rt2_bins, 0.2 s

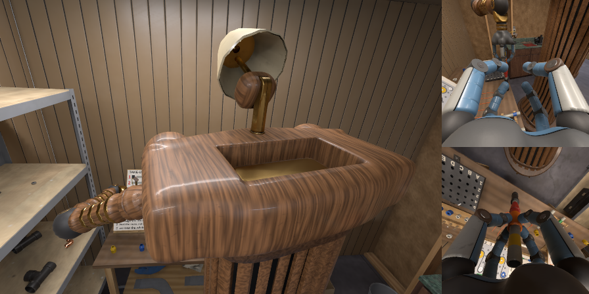R 404 -79 293, 0 0 -100, 51 86 0, 24, tips 0 -23 177, 21 -1 178, 0 21 177, -23 0 177. L 516 256 399, -51 -86 -3, -62 34 71, 51, tips 0 35 179, 35 0 179, 0 -35 179, -35 0 178. Base. Camera -453 298 1127, 86 -33 -39, -33 -94 5

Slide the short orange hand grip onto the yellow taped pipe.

0 127 128 128 128 128 128 243 128 128 128 128 128 128 128 128 128 128 128 128 127 128 128 128 128 128 188 128 128 128 128 128 128 128 128 128 128 128 128 128 128 128
